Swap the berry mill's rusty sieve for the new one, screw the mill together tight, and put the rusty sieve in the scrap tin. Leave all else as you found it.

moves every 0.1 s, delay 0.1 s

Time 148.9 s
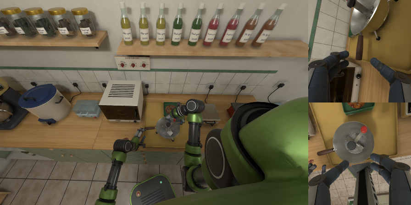C552 R532675345499599511599502488046t500468645i512531647m488531647e544663262 L478707336544544578503587450047t500533645i512469646m488469646e442663216

hold
hold
R500501499
hold
hold
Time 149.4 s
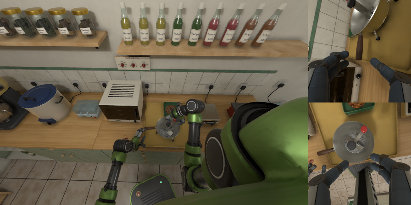C552 R532676345499599510599502488046t500468645i512531647m488531647e544663262 L478707336544544578503587450047t500533645i512469646m488469646e442663216

R500500498
hold
hold
hold
hold
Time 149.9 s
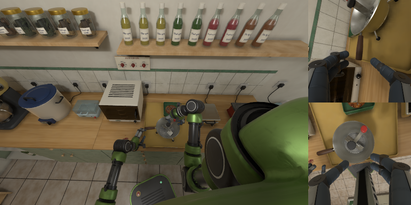C552 R532676345499599511599502488046t500468645i512531647m488531647e544663262 L478706336544544578503587450047t500533645i512469646m488469646e442663216

hold
hold
hold
hold
hold
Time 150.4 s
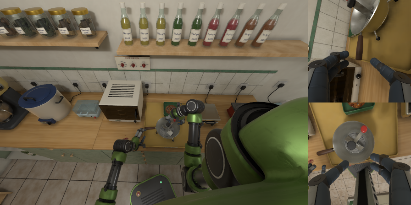C552 R532676345499599511599502488046t500468645i512531647m488531647e544663262 L478706336544544578503587450047t500533645i512469646m488469646e442663216

done
